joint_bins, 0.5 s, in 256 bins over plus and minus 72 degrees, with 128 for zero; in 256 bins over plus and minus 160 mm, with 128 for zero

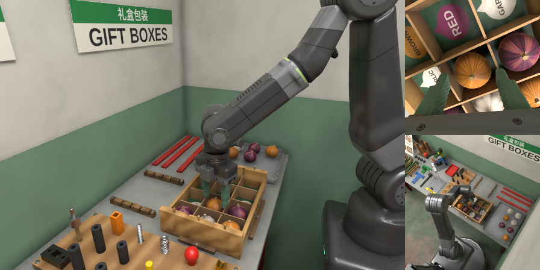R joints -23 31 99 0 50 135, 473 108 64, -1 0 -100, -93 37 1, 57. Torso joints 387. Base. Camera 291 637 499, 35 -85 -40, -92 -38 0

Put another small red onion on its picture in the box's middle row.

147 112 141 122 119 102 144 128 128 128 128
